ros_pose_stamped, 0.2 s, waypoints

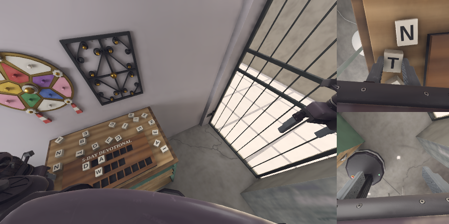R 402 -417 380, 0 0 -100, 0 -100 0, 110. L 142 661 39, 0 0 -100, 43 -90 0, 33. Base. Camera 129 14 726, 64 10 -76, 16 -99 0
right_pose: {position: {x: 0.4021, y: -0.4165, z: 0.3802}, orientation: {x: 1.000, y: 0.000, z: -0.001, w: 0.000}}
right_gripper: {position: 0.1100}
left_pose: {position: {x: 0.1419, y: 0.6615, z: 0.0388}, orientation: {x: 0.975, y: 0.222, z: -0.001, w: 0.001}}
left_gripper: {position: 0.0330}
base: {forward: 0.0000, left: 0.0000, turn_left: 0.000}

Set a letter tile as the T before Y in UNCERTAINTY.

right_pose: {position: {x: 0.4022, y: -0.4165, z: 0.3803}, orientation: {x: 1.000, y: 0.000, z: -0.001, w: 0.000}}
left_pose: {position: {x: 0.1434, y: 0.6566, z: 0.0601}, orientation: {x: 0.975, y: 0.222, z: -0.001, w: 0.001}}
left_gripper: {position: 0.0230}
